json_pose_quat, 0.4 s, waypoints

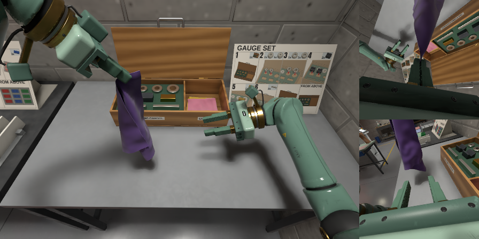R 443 -86 194, 1 95 -31, 100 -1 -2, 40. L 420 114 394, 27 -47 -84, 87 49 0, 2. Base. Head 0 50. Camera 126 0 603, 64 0 -77, 0 -100 0
{"right": {"position": [0.443, -0.086, 0.194], "rotation": [0.418, -0.580, -0.565, -0.412], "gripper": 0.040}, "left": {"position": [0.420, 0.114, 0.394], "rotation": [0.247, 0.483, 0.828, -0.141], "gripper": 0.002}, "base": [0.000, 0.000, 0.000], "head": [-0.002, 0.872]}

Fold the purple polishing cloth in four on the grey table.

{"left": {"rotation": [0.247, 0.483, 0.828, -0.142], "gripper": 0.000}}
